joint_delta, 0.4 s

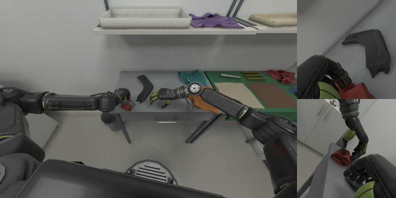R joints 64 34 -76 92 112 -44 -53, 456 23 831, 0 37 -93, 0 93 37, 62, tips 15 8 124, 21 85 126, 4 85 125, -13 86 121, -28 88 109. L joints 76 62 -102 129 15 -67 89, 469 218 816, 26 1 -97, -97 -1 -26, 27, tips 15 -26 124, 21 -69 125, 4 -68 125, -13 -66 122, -28 -68 109. Torso joints 341. Base. Head 10 50. Camera 98 14 1305, 63 11 -77, 17 -98 0

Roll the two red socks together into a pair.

R500500500500500500500501t500500500i500500500m500500500r500500500l500500500 L440517493533329477567492t500493499i500505500m500504500r500504500l500504500 B500500500
